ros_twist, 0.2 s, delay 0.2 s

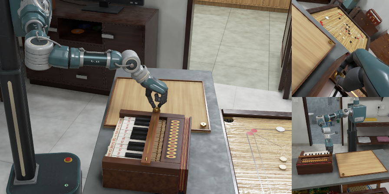R 538 -495 155, 0 -1 -100, 100 -4 0, 0, tips 12 37 122, 17 59 124, 6 45 70, -10 42 62, -21 41 56. Base. Camera 309 -1855 960, 12 86 -49, 99 -12 2

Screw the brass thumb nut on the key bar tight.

twist: {linear: {x: 0.000, y: 0.000, z: 0.000}, angular: {x: 0.00, y: 0.00, z: 0.00}}
gripper: {position: 0.015}
thumb: {thumb_x: 0.000, thumb_y: 0.000, thumb_z: 0.000}
index: {index_x: 0.000, index_y: 0.000, index_z: 0.000}
middle: {middle_x: 0.000, middle_y: 0.000, middle_z: 0.000}
ring: {ring_x: 0.000, ring_y: 0.000, ring_z: 0.000}
little: {little_x: 0.000, little_y: 0.000, little_z: 0.000}
cmd_vel: {linear: {x: 0.000, y: -0.001}, angular: {z: 0.00}}
